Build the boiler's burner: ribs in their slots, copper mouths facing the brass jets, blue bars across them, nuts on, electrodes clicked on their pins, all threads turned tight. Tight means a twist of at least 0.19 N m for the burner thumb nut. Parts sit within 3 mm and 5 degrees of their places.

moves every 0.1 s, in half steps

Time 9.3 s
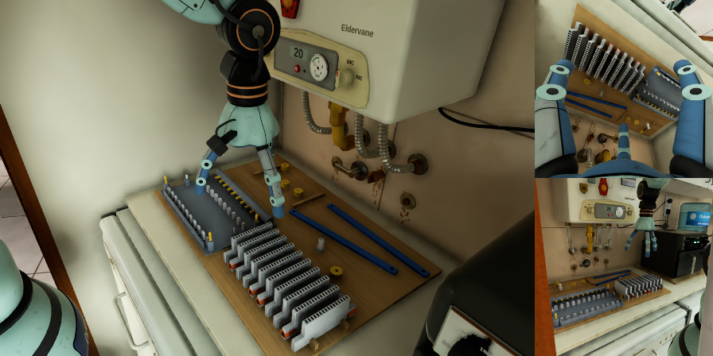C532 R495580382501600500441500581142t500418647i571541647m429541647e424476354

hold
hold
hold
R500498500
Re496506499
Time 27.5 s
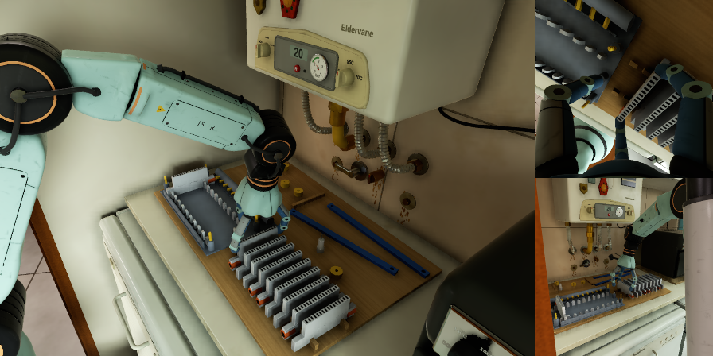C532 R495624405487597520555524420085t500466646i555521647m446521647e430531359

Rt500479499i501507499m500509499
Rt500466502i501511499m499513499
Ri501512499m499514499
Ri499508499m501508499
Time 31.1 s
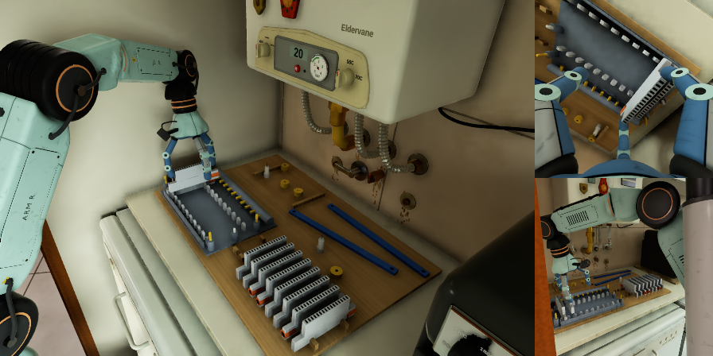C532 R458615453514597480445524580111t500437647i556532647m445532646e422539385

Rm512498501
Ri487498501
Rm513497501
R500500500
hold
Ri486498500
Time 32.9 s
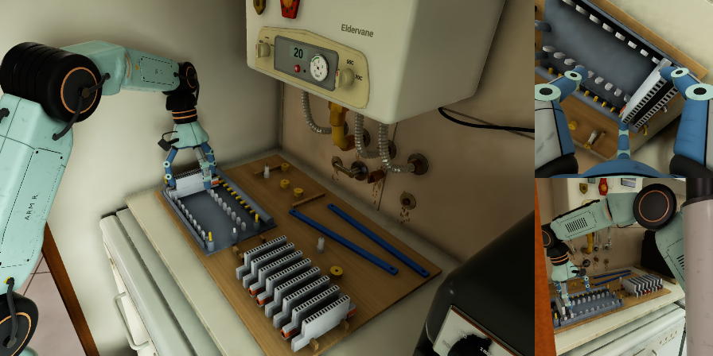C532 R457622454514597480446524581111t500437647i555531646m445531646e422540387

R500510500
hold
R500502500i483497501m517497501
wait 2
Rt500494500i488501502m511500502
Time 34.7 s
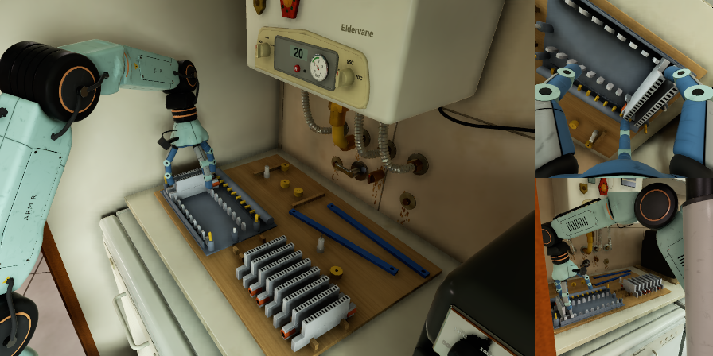C532 R457621454514597480446524581124t500428647i558537648m441537648e422539385

R532472460m497500499
R542480442
R554490427i502500500
R563496416
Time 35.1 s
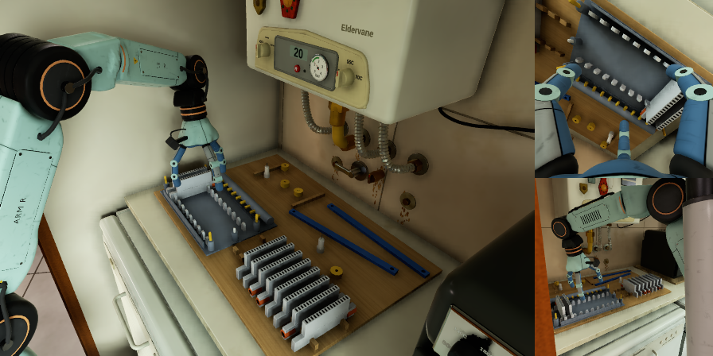C532 R467615441514597481446524581128t500428647i562537647m438537647e423535377

R566500413
R563500414
R563500416
R565502415
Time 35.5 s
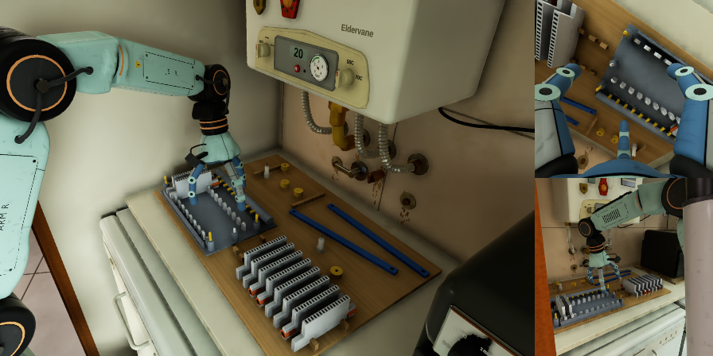C532 R481615422513597481446523581129t500428647i563537647m438537647e423531367

R566502413498500500500
R564500412
R566500413
R563502416
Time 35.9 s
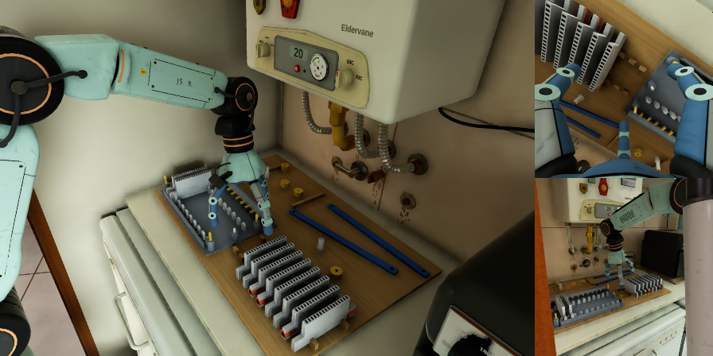C532 R495616403513597480446524581129t500428647i563537647m438537647e424530362

R557502423
R548500437
R533500456
R521500474
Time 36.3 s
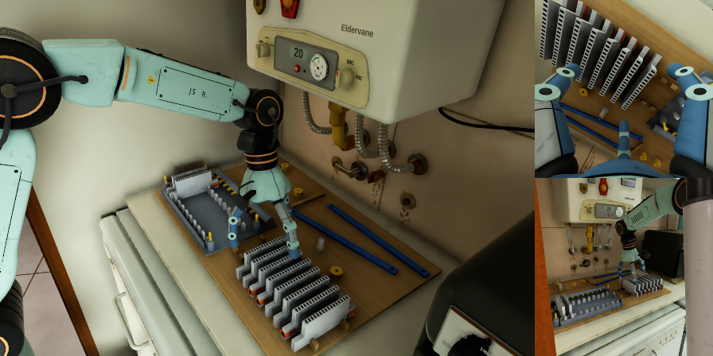C532 R505616389513597480446524581129t500428647i563537647m438537647e426530359

R509500488
hold
hold
hold
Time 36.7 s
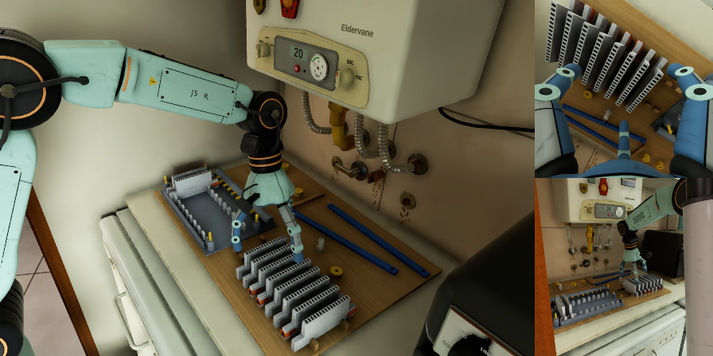C532 R506616388514597480446524581129t500428647i563537647m438537647e426530359

hold
hold
hold
R500508502
R500518502
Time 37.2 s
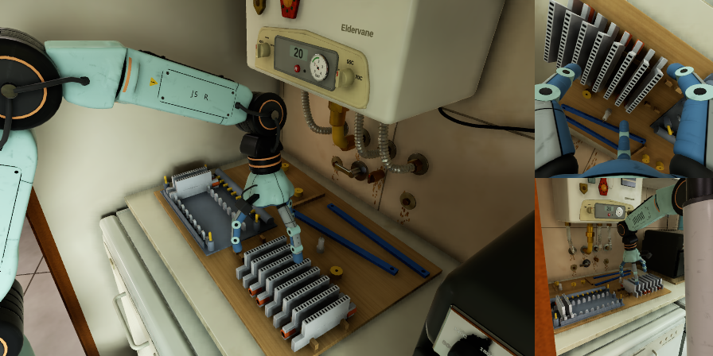C532 R506617388514597480446525581129t500428647i563537647m438537647e426530359

R500530500
R500536500
R498530500
R500520500
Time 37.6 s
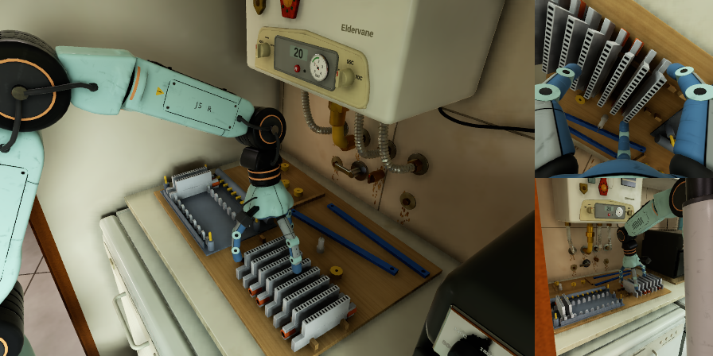C532 R506624388514597480446525581129t500428647i563537647m438537647e428531360

R500508500
R500502500
Rt500505500i495497500m504497500
Ri491495500
Rt500504500i496498500m504497500
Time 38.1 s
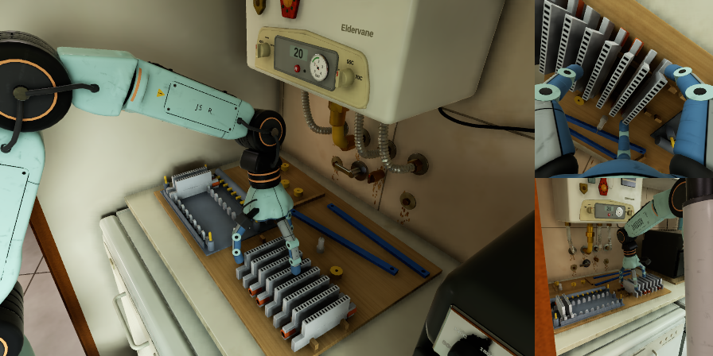C532 R506624388514597480446525581121t500431647i559534647m441535646e428531361

Rt500502500i496498500m504497500
Ri497498500m504497500
Rt500502500m501500500
Rt500503500i501501500
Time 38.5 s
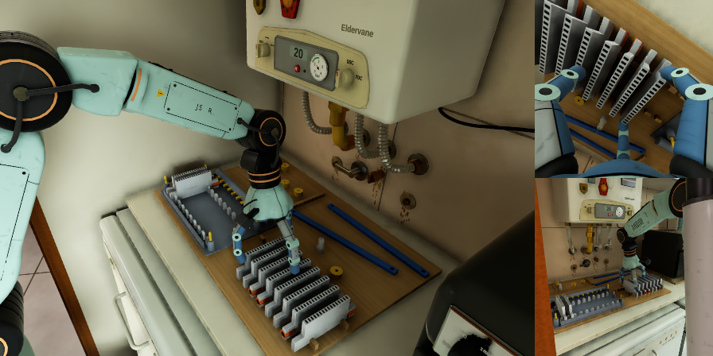C532 R506624388514597480446525581115t500434647i556532647m443532646e428531361

Ri494497501m507497501
Rt500516501i476487500m525486500
Rt500531498i457476493m544475493
Rt500535495i449473487m551473487
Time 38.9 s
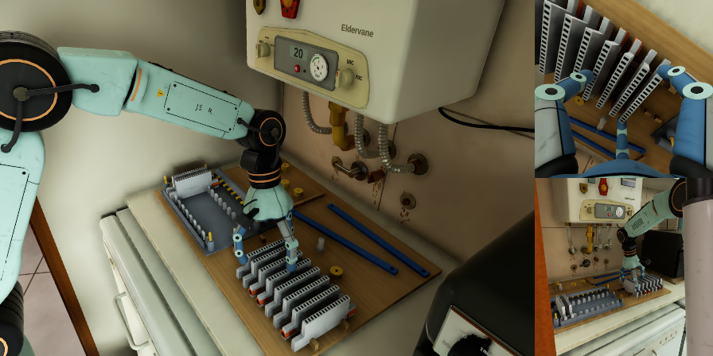C532 R506624388514597480446524581097t500451647i555525647m445525647e428531361

Rt500486499i501505499m500504499
Rt500471501i500510499m500510499
Rt500468500i500512499m500512499
Rt500491499
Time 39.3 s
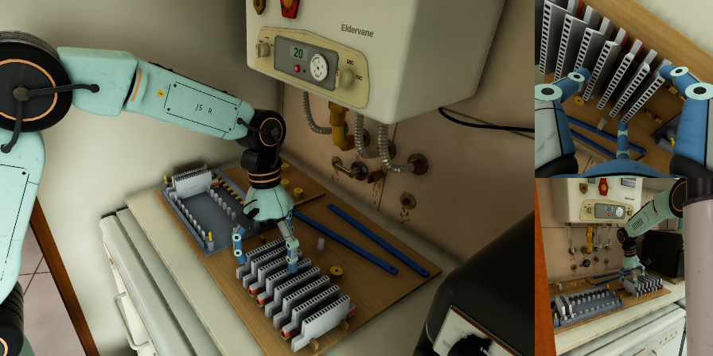C532 R506624388514597480446525581113t500436647i557532646m443532646e428531361

Rt500501500i497504500m503504500
Ri497502500
Rm504500501
R500498500i496499500m504499501
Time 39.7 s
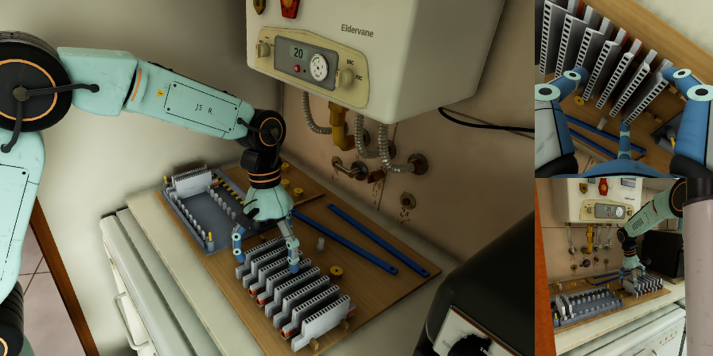C532 R506624388514597480446525581115t500437647i557535646m443535646e428531361

R500488500m504498501
R500474502i495498500m505497501
R500454502i495497501m505497501
R494442507i495497501m506497501
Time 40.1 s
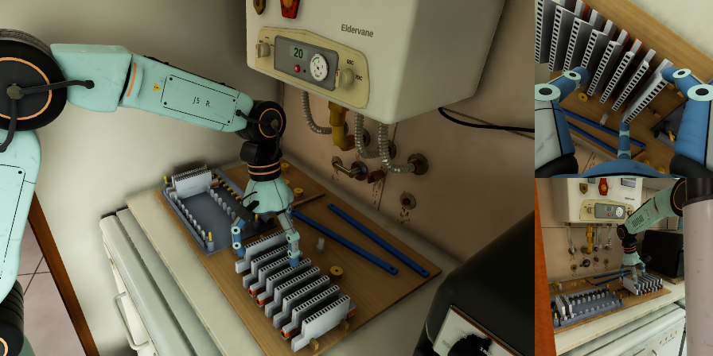C532 R506619388514597480446525581114t500437647i556534646m444534646e427530360

R483442521i494497501m506497501
R470448540i494497501m506497501
R455468561
R443484577i493498501m507497501
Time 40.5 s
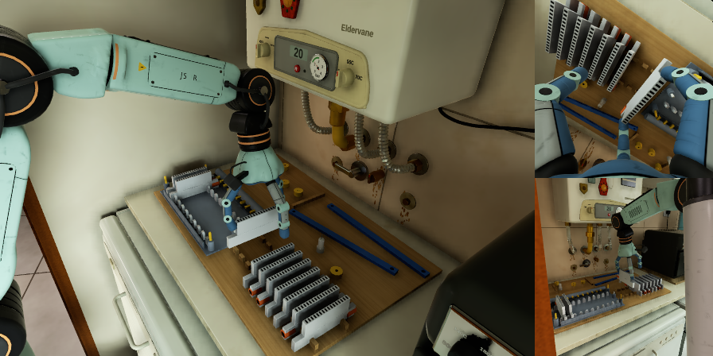C532 R502609394514597480446525581112t500437647i556532646m444532647e423529359

R437494586i493498501
R434498589
R434498587501500502500m508499500
R437498586i492498501
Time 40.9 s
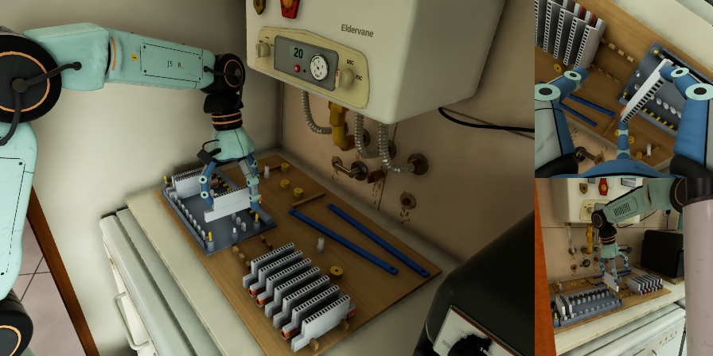C532 R486607415514597479446525581112t500437647i556531646m444531647e422530363

R436500588
R434500589m508499500
R432498589i491498501m509499500
R435502585
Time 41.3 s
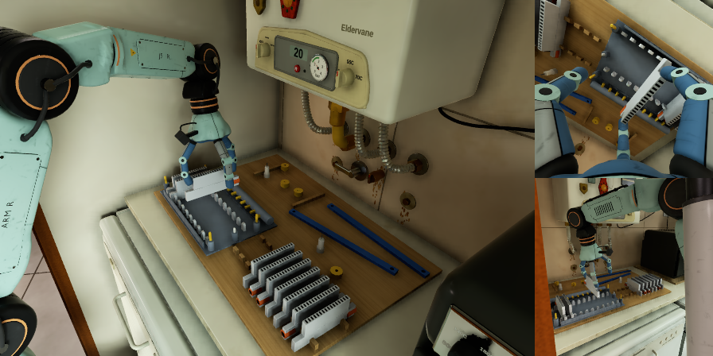C532 R471607435514597480446525581111t500437647i556531646m444531646e422533372

R443512575
R455524559i490499501
R472532541m510500501
R485534521
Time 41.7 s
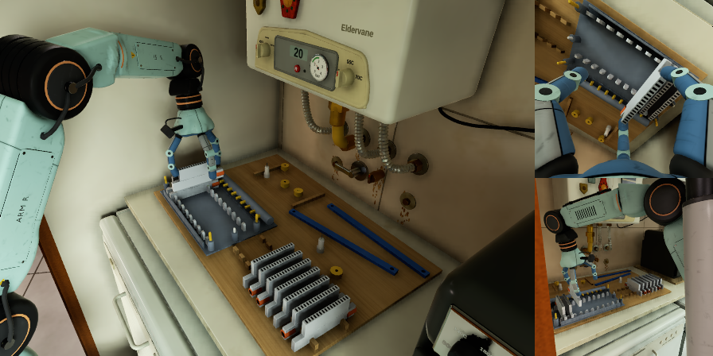C532 R462610447513597480446524581112t500437647i556531647m444531646e422537381

R494528507i489498501
R500520500
R500510498
Ri488498500m511498501
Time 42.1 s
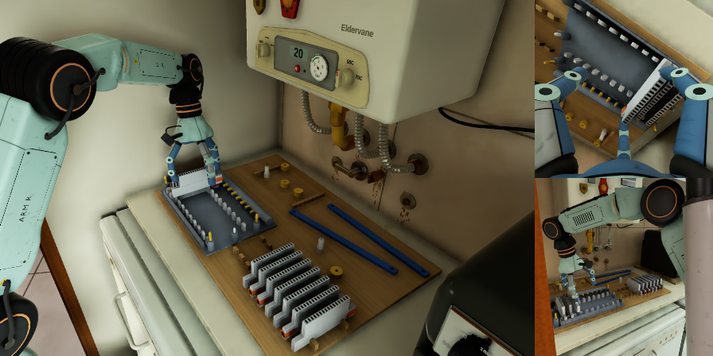C532 R461616449513597480446524581112t500437647i556531647m444532646e422537382

hold
Rm512497501
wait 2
Ri488499501m513497501
hold
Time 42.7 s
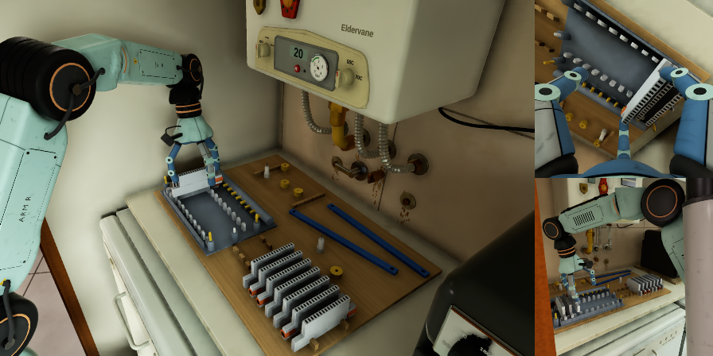C532 R461616449513597480446524581112t500437647i555531646m444532646e422537382

Rm513496501
Ri487498501m514496501
R500500502498500500500
R499504504497500497500
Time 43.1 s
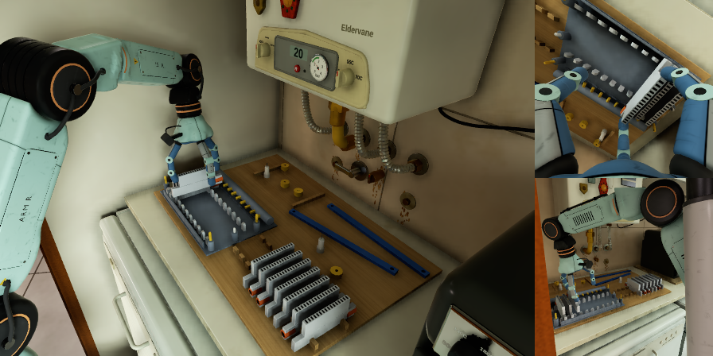C532 R461616449513597479446525581111t500437647i556532646m445531647e422537382

R499510504497502495500m514497501
R500516502i486498501
R500520500499500498500
R500518500
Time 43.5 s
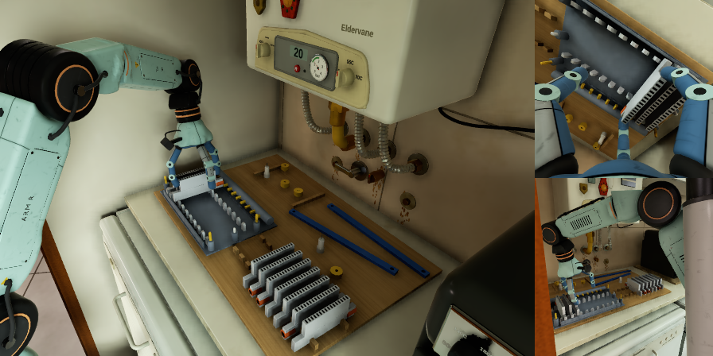C532 R461620449516596478447527581111t500437647i556532646m445531647e422538384

R498514500i485497501m514497501
R499510498m515497501
R499508498
R498510500i484497501
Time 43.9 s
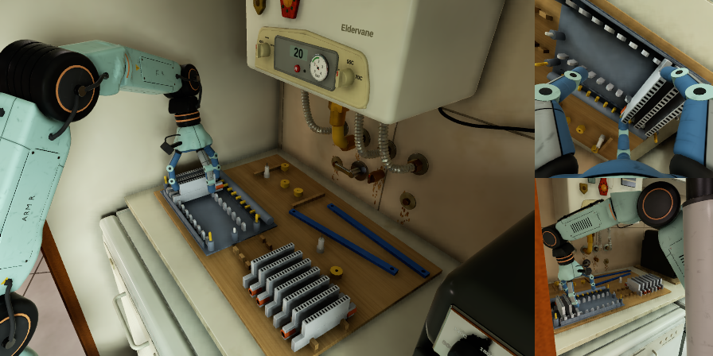C532 R460622449516596478447527581111t500437647i556532647m445531647e422539384

R500510500
hold
Ri484497500
Rm516498500
hold
Rt500491500i492502502m508503502
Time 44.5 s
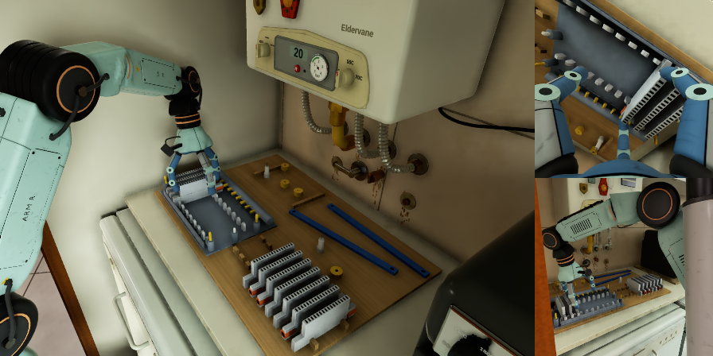C532 R460623449516596478447527581111t500437647i555532646m445531647e423539384

Ri494503503m506504503
Ri495504503m505504503
Ri496503502m504503502
Ri497502501m503502501
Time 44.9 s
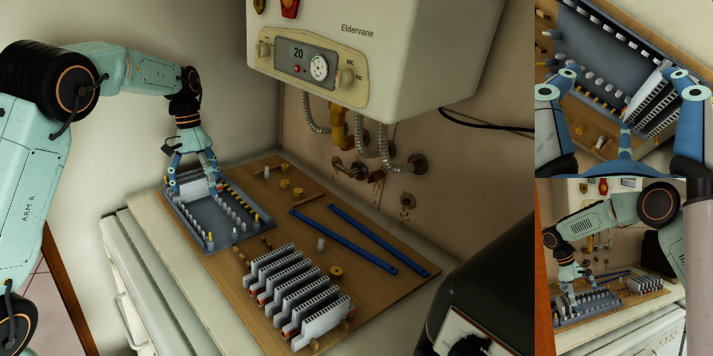C532 R460623449516596478447527581122t500428647i557536649m444537649e423539384

Ri498501500m502501500
R500500500i499500500m501500499
R500492500i500500499m499500499
R502480499i501500499m498500499
